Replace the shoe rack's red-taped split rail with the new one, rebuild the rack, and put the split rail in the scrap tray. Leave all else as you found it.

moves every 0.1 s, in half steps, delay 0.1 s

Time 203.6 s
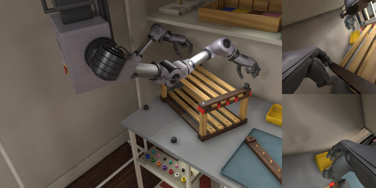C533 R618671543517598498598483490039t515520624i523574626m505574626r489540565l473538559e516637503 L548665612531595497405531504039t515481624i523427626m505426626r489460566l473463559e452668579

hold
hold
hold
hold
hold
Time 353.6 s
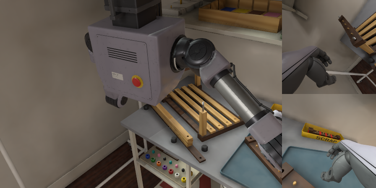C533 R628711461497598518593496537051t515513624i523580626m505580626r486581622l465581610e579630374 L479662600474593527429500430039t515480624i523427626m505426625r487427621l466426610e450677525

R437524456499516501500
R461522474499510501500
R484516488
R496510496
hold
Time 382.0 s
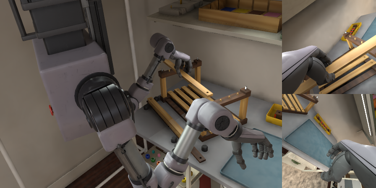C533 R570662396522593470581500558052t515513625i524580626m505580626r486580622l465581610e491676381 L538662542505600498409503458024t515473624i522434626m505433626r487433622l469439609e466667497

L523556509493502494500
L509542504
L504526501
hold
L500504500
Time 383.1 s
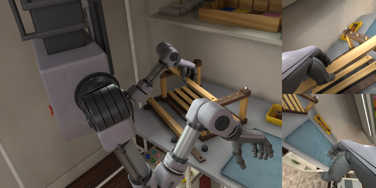C533 R570662396521593470581500558052t515513625i524580626m505580626r486580622l465581610e491676381 L543674545507600494409504459024t515473624i522434626m505433626r487433622l469439609e461669499

L498510502
L498514502
L498516502
L500516500
L500516500
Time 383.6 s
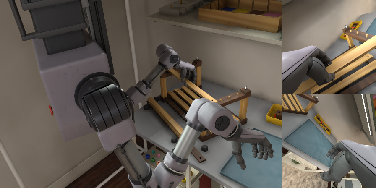C533 R570662396521593470581500558052t515513625i524580626m505580626r486580622l465581610e491676381 L543677545507600494409504459024t515473624i522434626m505433626r487433622l469439609e460670499

L500510500500500498500
L500506500
hold
hold
hold
R497500495 Lt502487497i499507498m500503499r500502499
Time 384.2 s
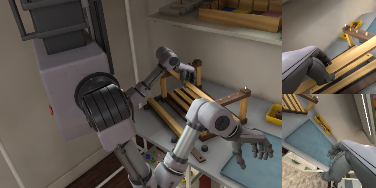C533 R570662396521593470581500558052t515513625i524580626m505580626r486580622l465581610e491676381 L543680545508599494409505459024t515473624i522434626m505434625r487433622l469439609e458671499

R496498491 Lt500501500i500501500m500501500r500501500
R496498489 Li500499500m500499500r500499500l500499500
R495500493500502500500
R497500495 L500502500t500500499i500499500m500499500r500498500l500498500
L500498500i500499500m500498500r500498500l500498500
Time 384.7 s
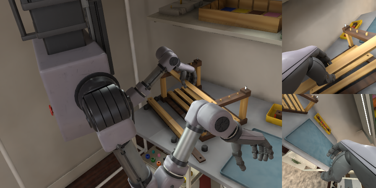C533 R569662394521593470582500558052t515513625i524580626m505580626r486580622l465581610e491676377 L543680545508599494409505459028t515475624i522432626m505432626r487433622l469438609e458671499

L500488500t500504500i501495500m500495500r500495500l499495500
R500500500 L500478500r500496500l498492500
L500468500i500497500m500498500l498492500
L497464497t500501500l499494500
L480470489t500501500i500499499m500499499r500499500l499496500
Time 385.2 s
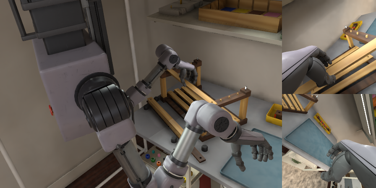C533 R569662394521593470582500557052t515513625i524580626m505580626r486580622l465581610e491676377 L543676545508599494409505459036t515479624i523427626m505428626r487428622l467430609e460670499

L462480479
L441496470500500502500m500499500
L428512465
L429542467
L441568472
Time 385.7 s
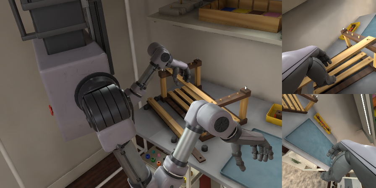C533 R569662394521593470582500557052t515513625i524580626m505580626r486580622l465581610e491676377 L532672539508600494409505459038t515480624i523427625m505427625r487427622l466426609e453673495

L452588477500500502500
L457596480500498502500
L461600481
L461598483
L467590484
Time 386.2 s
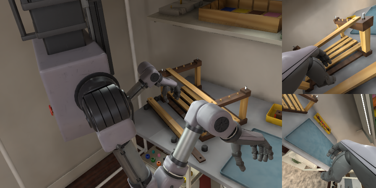C533 R569662394521593470582500557052t515513625i524580626m505580626r486580622l465581610e491676377 L518695533507600494409504458038t515480624i523426625m505427625r487427622l466426609e432679484

L474574488
L485550493
L493528496
L498510500
hold
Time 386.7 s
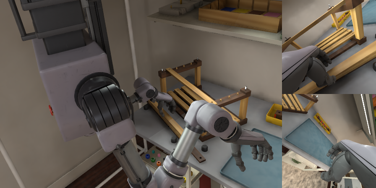C533 R569662394521593470582500557052t515513625i524580626m505580626r486580622l465581610e491676377 L512712530507600494409504458038t515480624i523426625m505427625r487427622l466426609e421679479

hold
L500500500
hold
R500500502
hold
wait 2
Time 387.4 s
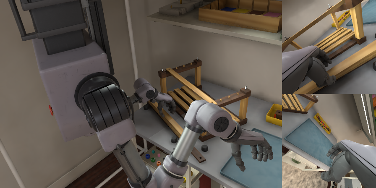C533 R569662394521593470582500557052t515513625i524580626m505580626r486580622l465581610e491676378 L512712530507600494409504458038t515480624i523426625m505427625r487427622l466426609e421679479

L502508500
L502516500500498500500
L502524498
L500526498t500499500i500501500m500502500r500502500l500502500
L500522500t500495500i500504500m500506500r500506500l501505500
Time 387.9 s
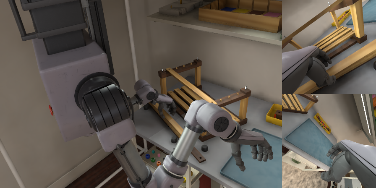C533 R569662394521593470582500557052t515513625i524580626m505580626r486580622l465581610e491676378 L513715530507600494410504457038t515480624i523426625m505427625r487427622l466426609e421679479

L500514500t500492500i499508500m500509500r501509500l502508500
L500508500t500489500i499510500m500505500r500505500
Lt500499500i500501500m500500499r500504500l501504500
Lt501492497i500500499m500502498r500502499
Lt502482494i500505498m500505498r500504499
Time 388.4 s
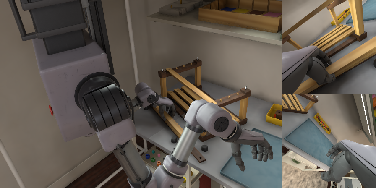C533 R569662394521593470582500557052t515513625i524580626m505580626r486580622l465581610e491676378 L513718530507600494410504457027t515475625i522433626m505433626r487433622l468434609e420679479

Lt503476492i499510497m500507498
hold
Lt502477493i499511497m500508498r500505499l500502500
hold
hold
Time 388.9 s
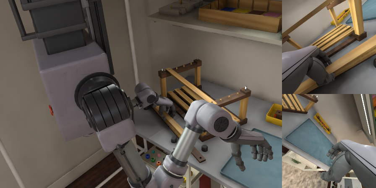C533 R569662394521593470582500557052t515513625i524580626m505580626r486580622l465581610e491676378 L512719530507600494410504458025t515473624i522433625m505433625r487433622l468435609e420679479

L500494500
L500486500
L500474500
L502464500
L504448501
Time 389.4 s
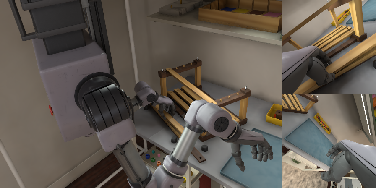C533 R569662394521593470582500557052t515513625i524580626m505580626r486580622l465581610e491676378 L512716530507600494410504457025t515473624i522433625m505433625r488434622l468436609e421679479

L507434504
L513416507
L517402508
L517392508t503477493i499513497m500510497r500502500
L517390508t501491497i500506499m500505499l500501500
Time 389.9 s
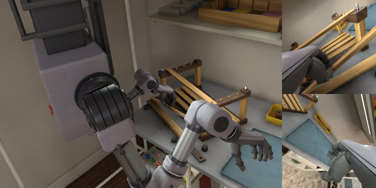C533 R569662394521593470582500557052t515513625i524580626m505580626r486580622l465581610e491676378 L515697531507600494410504457002t516456619i522441622m505439624r488438621l468436609e428679481

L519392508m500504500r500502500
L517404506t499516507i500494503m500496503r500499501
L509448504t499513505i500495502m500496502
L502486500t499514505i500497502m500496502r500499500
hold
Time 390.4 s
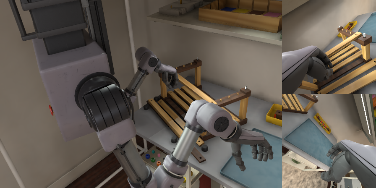C533 R569662394521593470582500557052t515513625i524580626m505580626r486580622l465581610e491676378 L519672533507600494410504457007t516462623i522439625m505440625r488438622l469437609e445676487

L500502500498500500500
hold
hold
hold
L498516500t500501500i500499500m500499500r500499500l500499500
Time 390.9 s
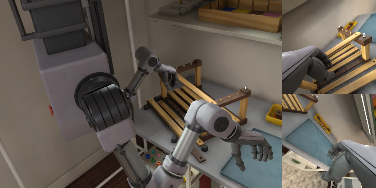C533 R569662394521593470582500557052t515513625i524580626m505580626r486580622l465581610e491676378 L519673533507600493410504457014t515468624i522439626m505439626r488438621l469437609e445676488

L495536497t500505500i500495500m500495500r500495500l499496500
L489564493t500508500i501492500m500492500r499492500l498492500
L487586493t500510500i501490500m500490500r499490500l498490500
L483602492t500508500i501492500m500492500
L483604492r500496500
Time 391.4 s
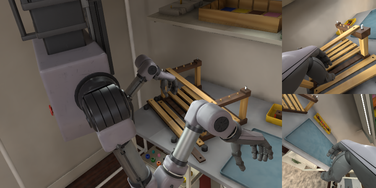C533 R569662394521593470582500557052t515513625i524580626m505580626r486580622l465581610e491676378 L517685532507600493410503457028t515475624i522431626m505431626r487431621l467430609e436678484

L483602492
L485598493
L489578495
L493558496
L496532499
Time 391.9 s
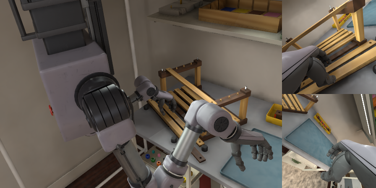C533 R569662394521593470582500557052t515513625i524580626m505580626r486580622l465581610e491676378 L513711530507600493410503457038t515479624i523427626m505427626r487427621l466426609e422679479

L500514500
hold
hold
hold
L500506502
L497514503
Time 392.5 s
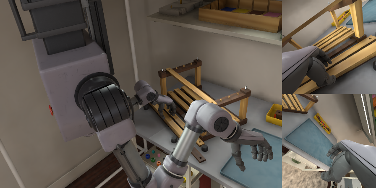C533 R569662394521593470582500557052t515513625i524580626m505580626r486580622l465581610e491676378 L512715530507600493410504457038t515479624i523426626m505427626r487427621l466426609e421679479

L497524503
L497526503t500497500i500502500m500502500r500501500l500502500
L500522502t500494500i499506500m500506500r500505500l501505500
L500514502t500490500i499509500m500509500r501508500l502508500
Lt500495500i499506500m500506500r501510500l501505500
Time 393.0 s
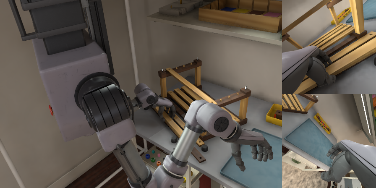C533 R569662394521593470582500557052t515513625i524580626m505580626r486580622l465581610e491676378 L512721531507600493410504457033t515477624i523429626m505429626r487428621l467428609e419679480

L500502500t501500500i500501500m500501500r500505500l501505500
Lt501489497i500504498m500502498r500501500l501504500
Lt502479494i499509497m500504498r500502499
Lt502472490i499513496m500507497r500503499
Lt502475491
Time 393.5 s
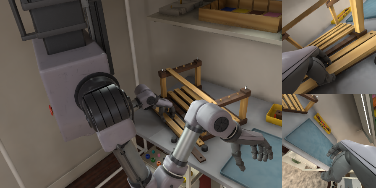C533 R569662394521593470582500557052t515513625i524580626m505580626r486580622l465581610e491676378 L512721531507600493410504457026t515474624i522433625m505433625r487433622l469437609e419679480

L500500500l500501500
Lt502476492i499514496m500508498
hold
L500494500
L500486500
L500474500
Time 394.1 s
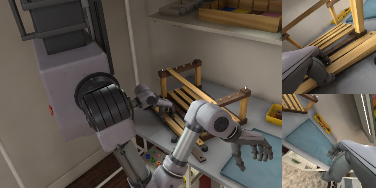C533 R569662394521593470582500557052t515513625i524580626m505580626r486580622l465581610e491676378 L512721531507600493410504457024t515473624i522433625m505433626r487433622l469438609e419679480

L502464500
L503448503
L507434504500502500500
L511416505
L515402507
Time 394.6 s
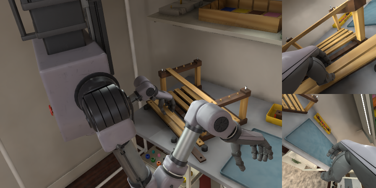C533 R569662394521593470582500557052t515513625i524580626m505580626r486580622l465581610e491676378 L513708531507600494409504458024t515473624i522433625m505433626r487433622l469438609e422679481

L517392508500502500500
L517390508
L517388508
L519392508500502502500
L526402514
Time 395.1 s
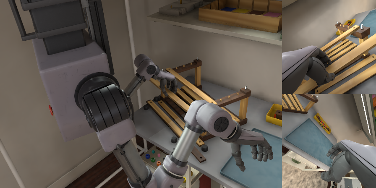C533 R569662394521593470582500557052t515513625i524580626m505580626r486580622l465581610e491676378 L517679533507600494409504459024t515473624i522433625m505433626r488434622l469438609e436678487

L538420521500502500500
L560450532
L581476541500502500500
L594494546
L596506547
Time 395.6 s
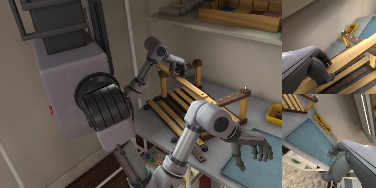C533 R569662394521593470582500557052t515513625i524580626m505580626r486580622l465581610e491676378 L532664541506600493408503461024t515473624i522433625m505433626r488434622l469438609e457671499

L596518545
L598524545
L595524544
L587524540
L563524529
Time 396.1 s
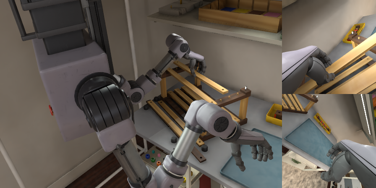C533 R569662394521593470582500557052t515513625i524580626m505580626r486580622l465581610e491676378 L558669553506600493408503461024t515473624i522433625m505433626r488434622l469438609e472660507

L539524517t502476492i499513496r500504498
L519520506
L506514501
L500508500
L500504500
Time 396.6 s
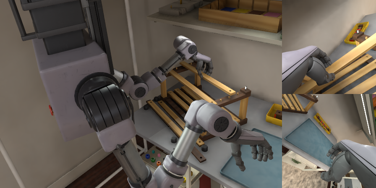C533 R569662394521593470582500557052t515513625i524580626m505580626r486580622l465581610e491676378 L565674556507600493408503461024t515473624i522433625m505433626r488434621l469438609e477656509

Lr500502499
hold
hold
L500502500
L500504500502502500500
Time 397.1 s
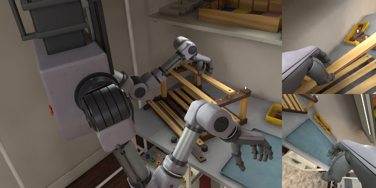C533 R569662394521593470582500557052t515513625i524580626m505580626r486580622l465581610e491676378 L565674556507600493408504460024t514472624i522433625m505433626r487434621l469438609e477656509

L502508498504504501500
L502510498503504503500
L502512498503502503500
L502512500
L502516500r500501500
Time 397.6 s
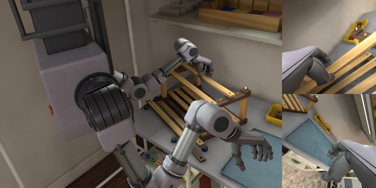C533 R569662394521593470582500557052t515513625i524580626m505580626r486580622l465581610e491676378 L565677556505600496407503462025t515472624i522433625m505433626r488434620l469438609e477656508

L500516500
L500512500
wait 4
L500508500t501487497i500507499m500504499r500501500
Lt500501500i500501500m500501500r500501500
Li500499500m500499500r500499500l500499500
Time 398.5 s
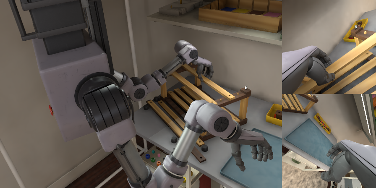C533 R569662394521593470582500557052t515513625i524580626m505580626r486580622l465581610e491676378 L566679556506600496407504462025t515473624i522433625m505433626r487434621l469438609e477657507

hold
Lt500499500i500499500m500498500r500498500l500498500
Lt500501500i500499500r500498500l500498500
Lt500504500i500496500m500496500r500496500l499496500
Li500495500r500497500
L500498500i500497500r500499500l499496500
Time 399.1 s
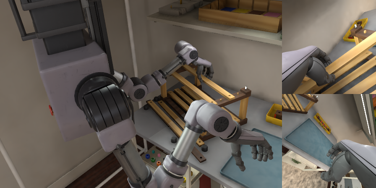C533 R569662394521593470582500557052t515513625i524580626m505580626r486580622l465581610e491676378 L566680556505600496407503463031t515476624i523430625m505430626r487431621l468435609e477657507

Li500500499r500499500l499494500
Li500502500r500499501
Li500501500
Lm500500499
L500498500t501499500
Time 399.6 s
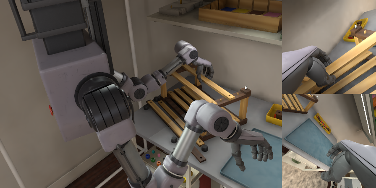C533 R569662394521593470582500557052t515513625i524580626m505580626r486580622l465581610e491676378 L566680556505600496407503463036t514479624i523428625m505428626r487428622l467428609e477657507

L500492500
L500484500
L500474500
L498466500
L489466493t500502500i500499500m500499500r500498500l500498500
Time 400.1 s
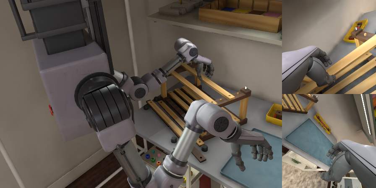C533 R569662394521593470582500557052t515513625i524580626m505580626r486580622l465581610e491676378 L566675556505600496407504463035t515478624i523428625m505428625r487428622l467428609e477656508

L471472485
L447484473i500499500
L427494461498498500500
L411500451498496500500
L404502443498496502500
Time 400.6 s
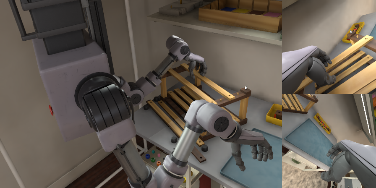C533 R569662394521593470582500557052t515513625i524580626m505580626r486580622l465581610e491676378 L553670549506600496408504462038t515480624i523427625m505427625r487426622l466426609e472662504

L406506444496496501500
L414514447
L420534455498498502500
L436560467498498502500
L448584478
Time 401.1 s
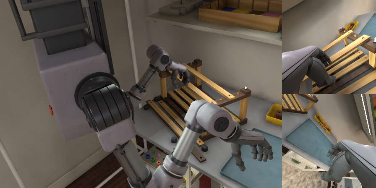C533 R569662394521593470582500557052t515513625i524580626m505580626r486580622l465581610e491676378 L530675536507600494409504459038t515480624i523427625m505427625r487426622l466426609e455673491

L454596485
L458602488
L460604489
L462598487500498498500
L461596489
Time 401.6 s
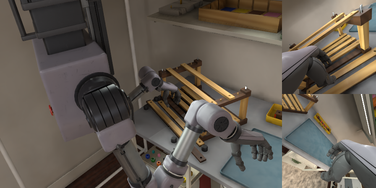C533 R569662394521593470582500557052t515513625i524580626m505580626r486580622l465581610e491676378 L518701532506600494409503458038t515480624i523427625m505427625r487426622l466426609e432679483

L467586490
L479564495
L489538495
L496518499
hold
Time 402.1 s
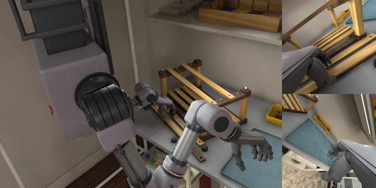C533 R569662394521593470582500557052t515513625i524580626m505580626r486580622l465581610e491676378 L512718530507600494409504458038t515480624i523427625m505427625r487426622l466426609e420679479

L502502500
hold
hold
hold
L500506500498498500500
L500514500
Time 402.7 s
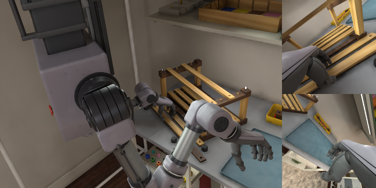C533 R569662394521593470582500557052t515513625i524580626m505580626r486580622l465581610e491676378 L512718530507600494410504457038t515480624i523427625m505427625r487426622l466426609e420679479

L500522500500498500500
L502526498t500498500i500501500m500501500r500502500l500501500
L502522498500498500500t500495500i500505500m500505500r501506500l501505500
L500514500t500492500i499508500m500508500r501509500l502508500
L500506500t500490500i499510500m500510500r500506500l502510500
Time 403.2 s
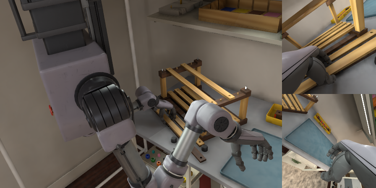C533 R569662394521593470582500557052t515513625i524580626m505580626r486580622l465581610e491676378 L513724530507600494410504456032t515477624i523430625m505430625r487430622l467429609e420679479

Lt500496499i500501499m500499499l501504500
Lt501487496i500504498m500500499r500503499
L498502500t502477492i499508497m500502498r500504499
Lt502477492i499510497m500505498l500499500
Lt502477493i499513497m500507498l500501500
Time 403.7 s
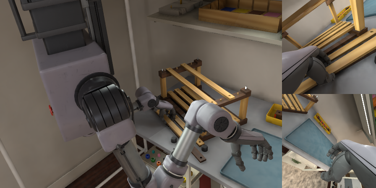C533 R569662394521593470582500557052t515513625i524580626m505580626r486580622l465581610e491676378 L513725530507600494410504456025t515472623i522432625m505432625r487433622l468435610e420679478

Lr500505498
hold
Ll500501500
L500494500r500504499
L500486500
L500474500
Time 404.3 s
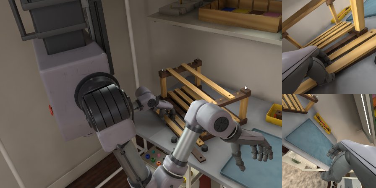C533 R569662394521593470582500557052t515513625i524580626m505580626r486580622l465581610e491676378 L512724530507600494410504456025t515472624i522433625m505433625r487433622l468436609e420679478

L502464500
L504448501
L505434503
L509416504
L513400505
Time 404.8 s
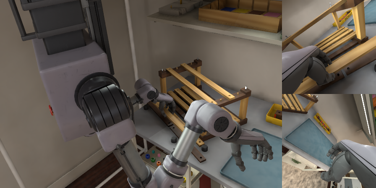C533 R569662394521593470582500557052t515513625i524580626m505580626r486580622l465581610e491676378 L513710530507600494410504456025t515472624i522433625m505433625r487433622l468436609e422679479

L515392506
L515388506
L515390506
L517388506
L524398510
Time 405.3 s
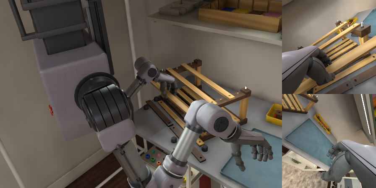C533 R569662394521593470582500557052t515513625i524580626m505580626r486580622l465581610e491676378 L517682532507600494410504456025t515472624i522433625m505433625r487433622l468436609e436678483

L536412514500502502500
L558434526
L580458537500502500500
L593478544502502500500
L598490545
